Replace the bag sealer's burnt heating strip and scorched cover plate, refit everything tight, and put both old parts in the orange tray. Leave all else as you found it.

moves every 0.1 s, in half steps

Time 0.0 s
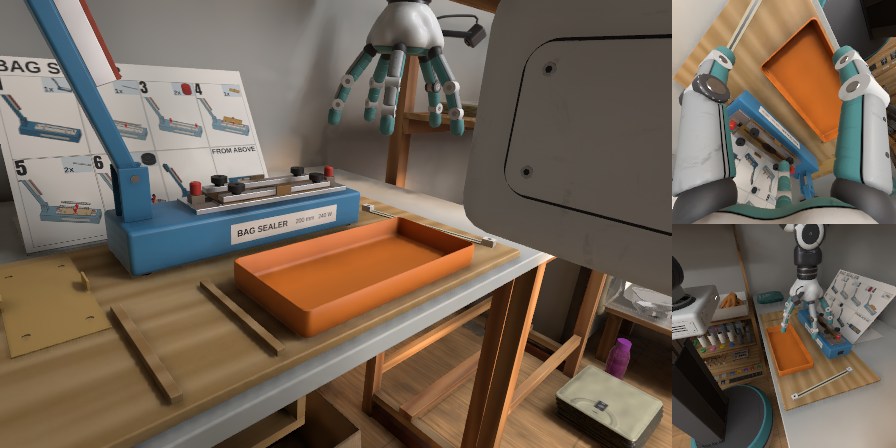C519 R522513402500600500422500437158t500410647i585472647m553573647r447573647l415472647e554385330

R502498500
B501496500
B505485500
B510470500
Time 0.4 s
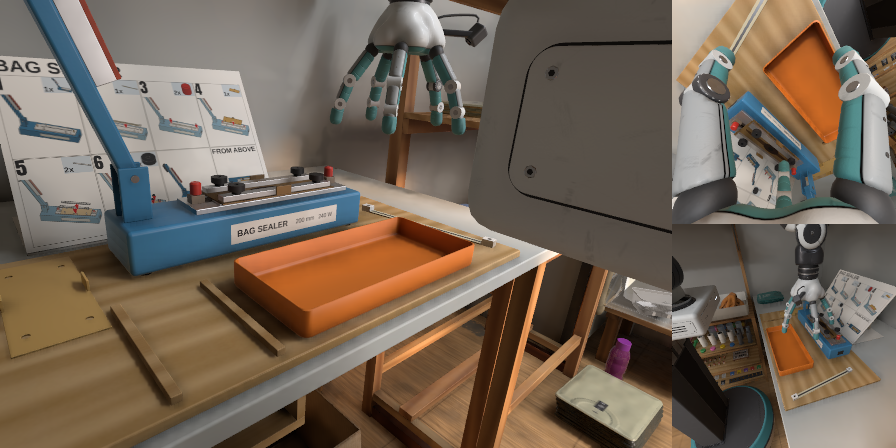C519 R524512404500600500422501437158t500410647i585472647m553573647r447573647l415472647e555385332

B514457500
B516448500
B517445500
B517446500
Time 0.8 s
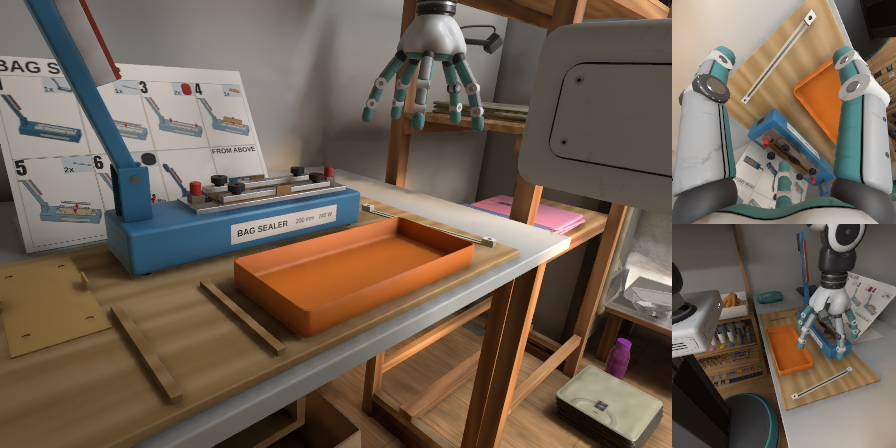C519 R538513425500600500422500437158t500410647i585472647m553573647r447573647l415472647e567385350

B515452500
B512462500
B508476500
hold
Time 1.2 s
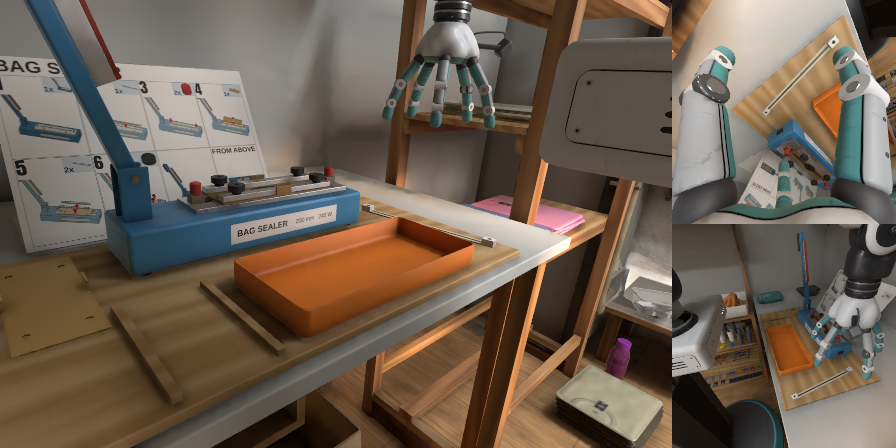C519 R546513438500600500422500437158t500410647i585472647m553573647r447573647l415472647e577385365

hold
hold
hold
hold
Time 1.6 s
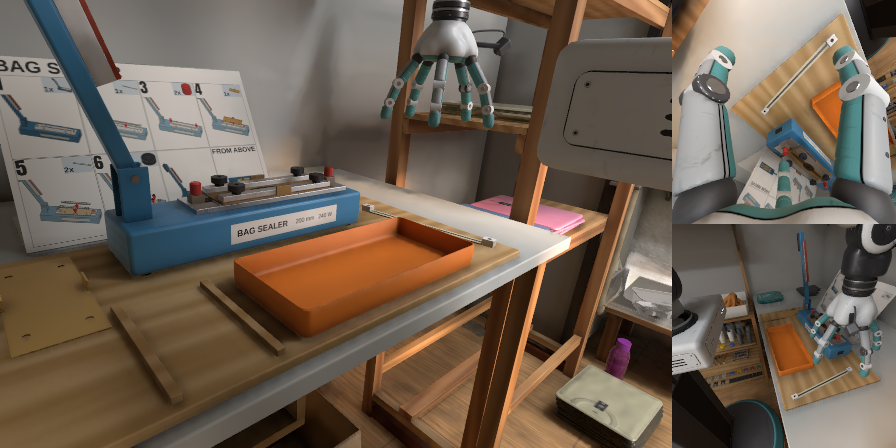C519 R545513436500600500422500437158t500410647i585472647m553573647r447573647l415472647e577385365

hold
hold
hold
R497498497500512500500t500502500i498501500m499498500r501498500l502501500
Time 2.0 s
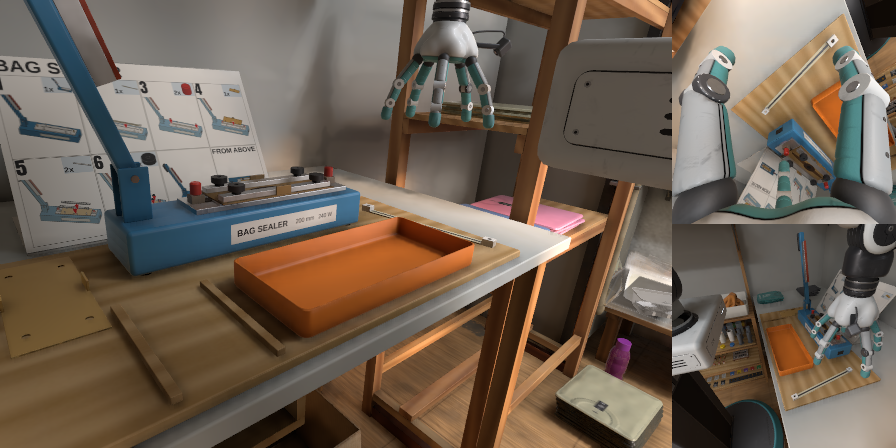C519 R545513437500600500422500438158t500410647i585472647m553573647r447573647l415472647e577385365

R491500496500526500500t500505500i495502500m497496500r503496500l505502500
R480500493500548500500t500509500i492503500m495493500r505493500l508503500
R473500490500570500500t500510500i491503500m494492500r506492500l509503500
R466500488500584500500t500510500i490503500m494491500r506491500l510503500
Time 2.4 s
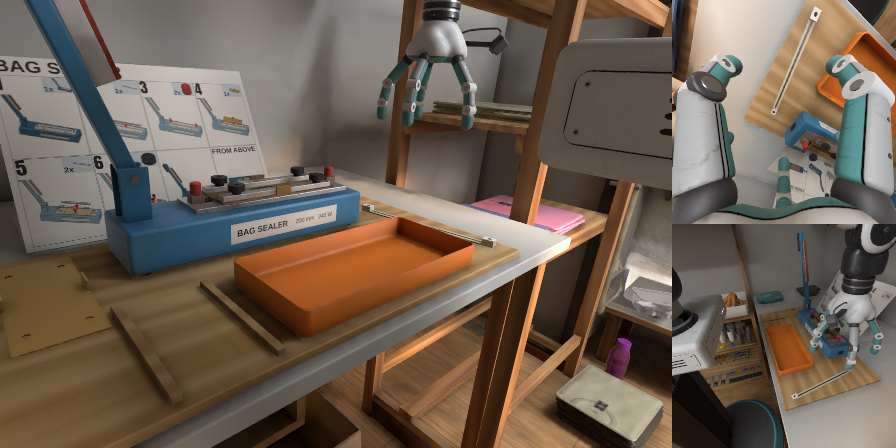C519 R540513435500600500403500475143t500421647i576476647m547564647r453564647l424476647e575385365

R464500486500592500500t500507500i490503500m494491500r506491500l510503500
R461500485500598500500t500506500i490503500m494491500r506491500l510503500
R461500485500598500500t500505500i490503500m493491500r507491500l510503500
R462500487502598501500t500506500i490503500m493491500r507491500l510503500
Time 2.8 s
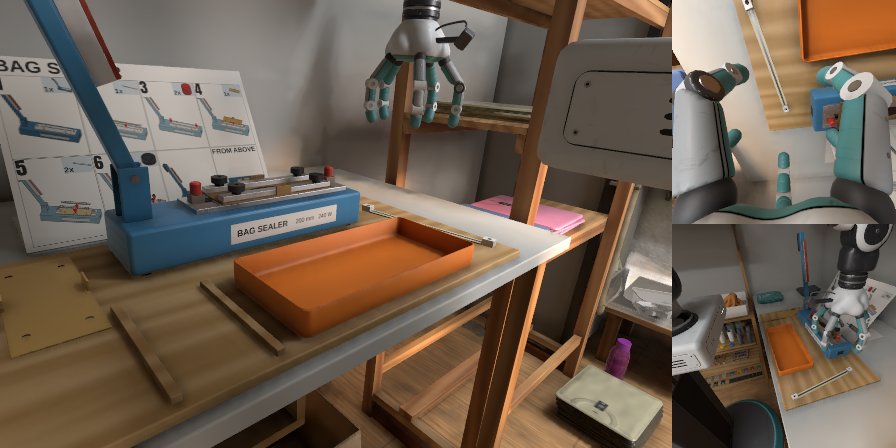C519 R532513432501600500410501544120t500429647i564479647m539554647r461554647l436479647e572386365

R462500487502598501500t500507500i490503500m493491500r507491500l510503500
R464500486500598500500t500508500i489504500m493491500r507491500l511504500
R464500486498598500500t500508500i489504500m493491500r507491500l511504500
R462500487500598502500t500508500i489504500m493491500r507491500l511504500
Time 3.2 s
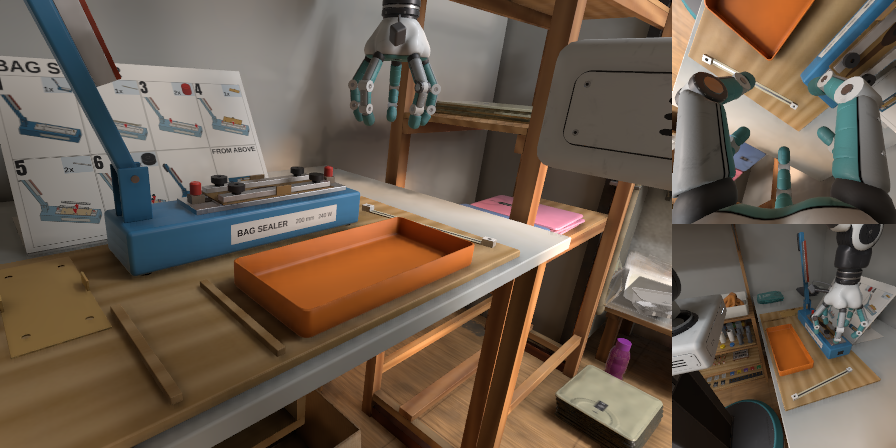C519 R523514429501600500462500593097t500438647i552483647m531543647r469543647l448483647e569387364

R462500487500598502500t500509500i489503500m493490500r507490500l511503500
R462500487500598502500t500509500i489503500m493490500r507490500l511503500
R462500487500598500500t500510500i489504500m493490500r507490500l511504500
R462500487500598500500t500510500i488504500m493490500r507490500l512504500
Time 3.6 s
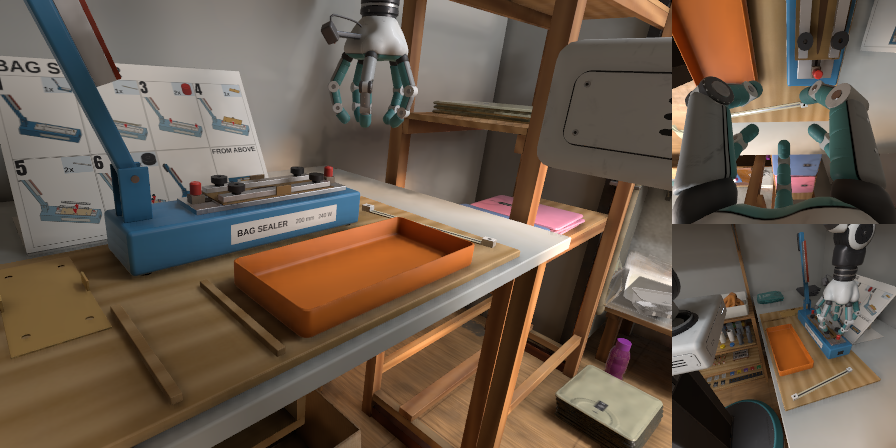C519 R514514426501600500533500594071t500449647i539487647m523532647r477532647l461487647e565388364

R464500486500598500500t500511500i488504500m493490500r507490500l512504500
R464500486500598502500t500511499i488504499m493490499r507490499l512504499
R462500487500598502500t500511499i494502499m496495499r504495499l506502499
R462500487500598500500t500511500i494502500m497496500r503496500l506502500
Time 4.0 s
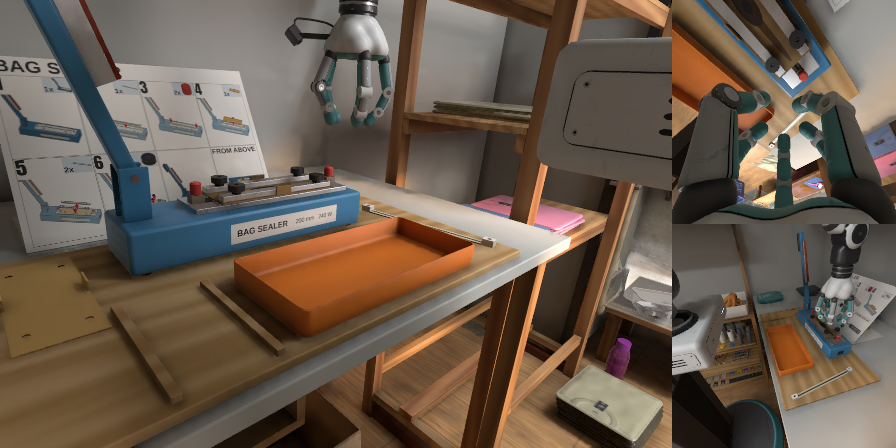C519 R506515424500600500587500549046t500463646i528491646m516523646r484523647l472491646e561390364

R462500487500596500500t500511500i497501500m499498500l503501500
R464500486500596502500t500502500i496501499m498497499r502497499l504501499
R466500488500594502500t500501500i499500500m499499500r501499500l501500500
R470502489500584500500t500502500
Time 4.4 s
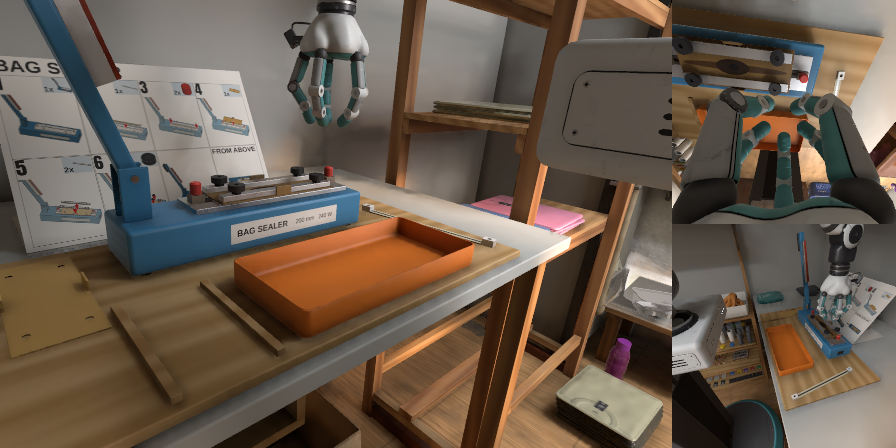C519 R498515421500600500598500482039t500468647i525492646m515521646r485521646l475492646e557391364

R475504492500566500500t500505500
R484504494500544500500t500505500
R493504496500524500500t500509496i486505493m492488493r508488493l514505493
R500500498500510502500t500501500i499500500m501500500r500500499l501500500
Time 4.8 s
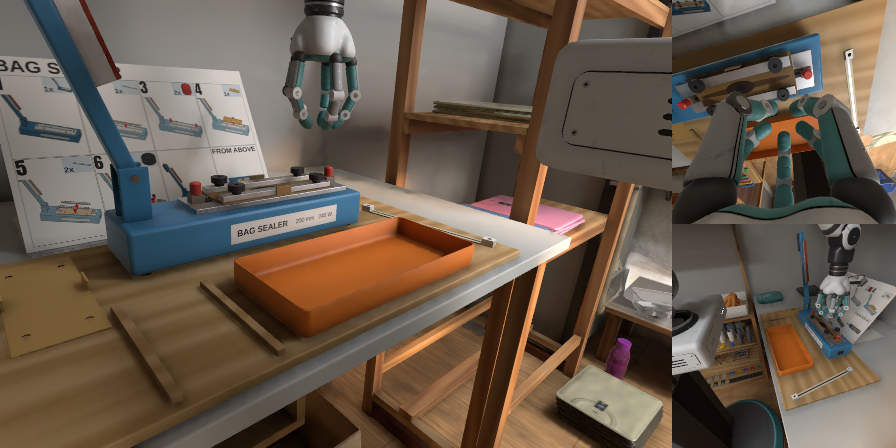C519 R494516420500600500589499455026t500476645i520494644m512516644r488516644l480494644e555393365

Rm502502501r498502501
Rt500497502m504506503
hold
Ri502500500l498500500
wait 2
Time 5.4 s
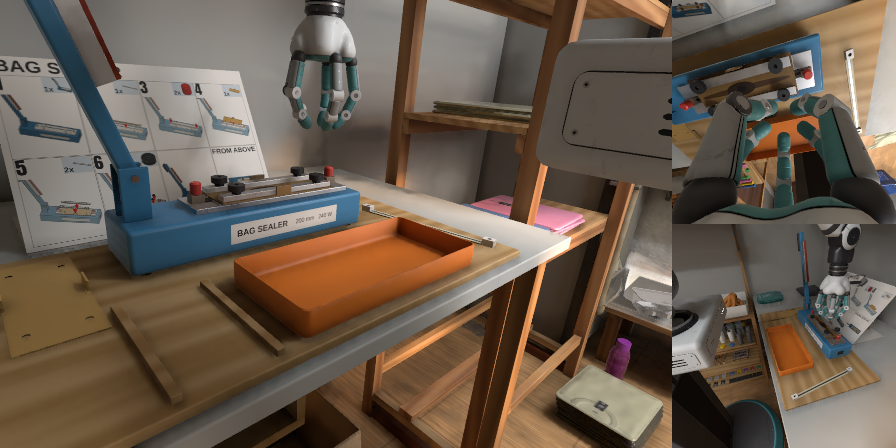C519 R494516420500600500589500454036t500474647i525492646m515521647r485521647l475492646e555392365

hold
hold
R506498499
hold
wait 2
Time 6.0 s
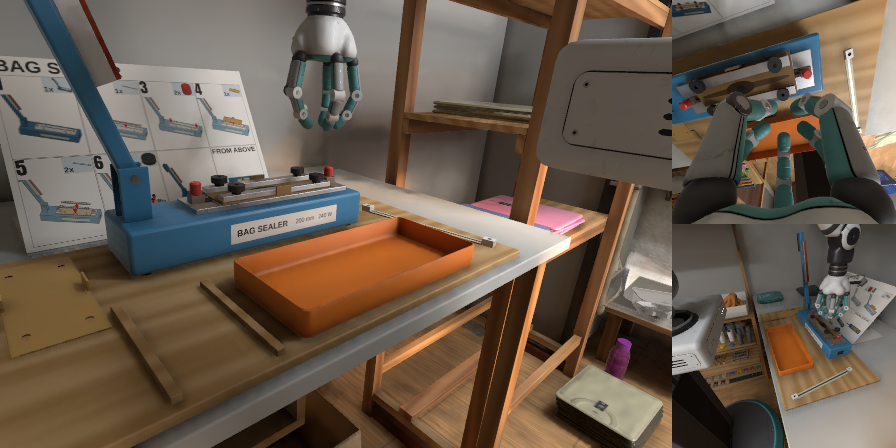C519 R494516420500600500589500454036t500474647i525492646m515521647r485521647l475492646e555392365

R502504500
R502514500
R504528499
R503540497
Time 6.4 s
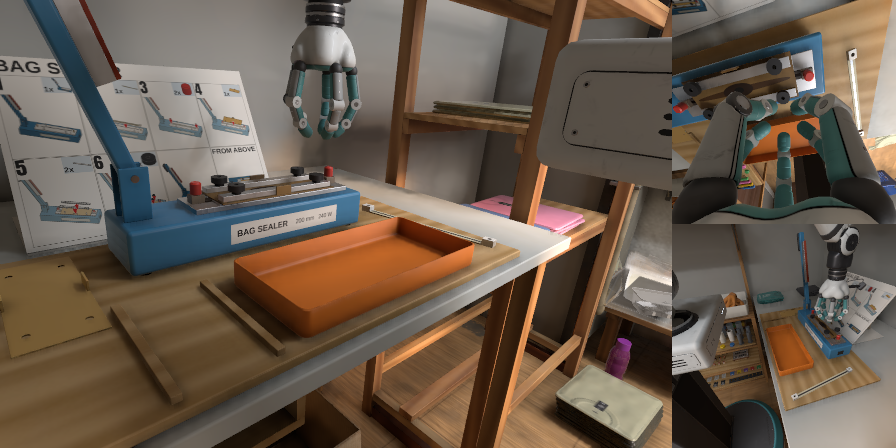C519 R494521419500600500589500454036t500474647i525492646m515521647r485521647l475492646e554394366

R503544497
R502544500
R502542500502500500500
R504542499
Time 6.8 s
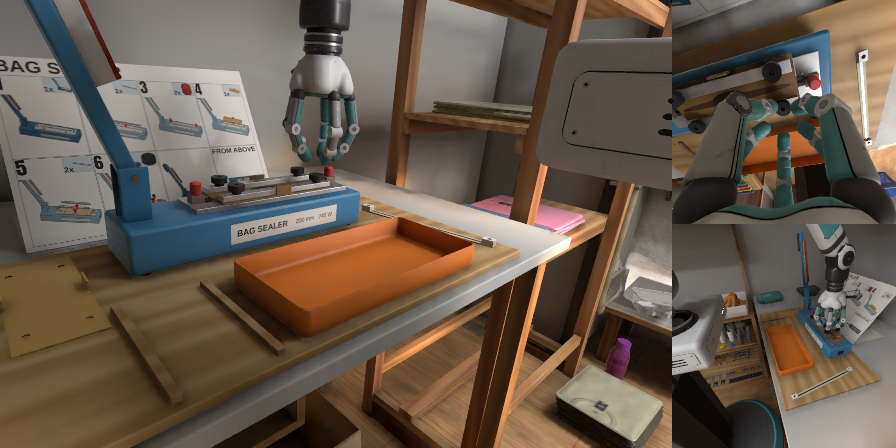C519 R494531419500600500589500455036t500474647i525492646m515521647r485521647l475492646e550397369

R504538499500500500500
R504534499t500502500i499500500m499499500r502498500l501500500
R502526500t500505500i495501500m497496500r504496500l505501500
R502516500t500505500i492502500r504495500l508502500
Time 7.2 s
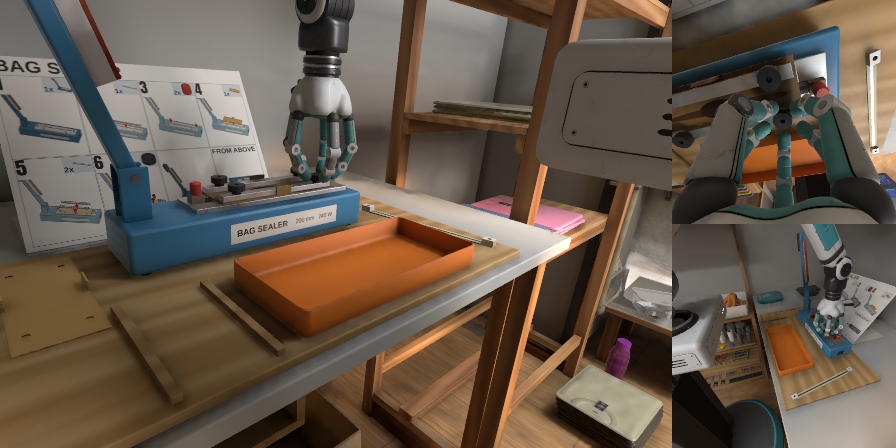C519 R494538419500600500589500455030t500477647i523493647m514519647r487519647l477492647e547401372

Rt500505500i496501500m497496500r503495500l504501500
R504500499500492500500t500505500i495502500m497496500r503495500l505502500
R504498499500456500500t500505500i496502500m497496500l504502500
R504498499500416500500t500503498i495502498m497496498r503496497l505502498
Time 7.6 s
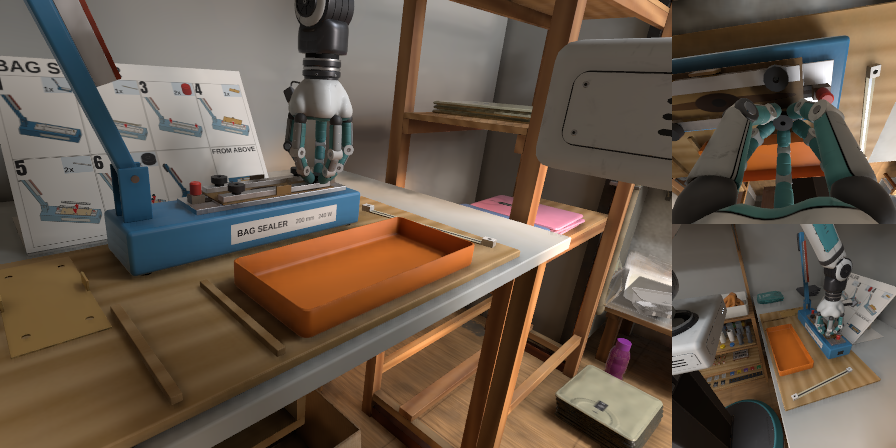C519 R494538419500600500597500475021t500481647i518495647m511514647r489515648l482494647e547401372

R504498499500398500500t500506496i491502495m495494495r506492494l509503495
R504500499500394500500t500508495i488503493m494492494r508490493l512504493
R504498499500392500500t500510495i486503492m493491493r509489492l513504492
R504496499498392500500t500511494i485504491m492490493r509488491l515504491
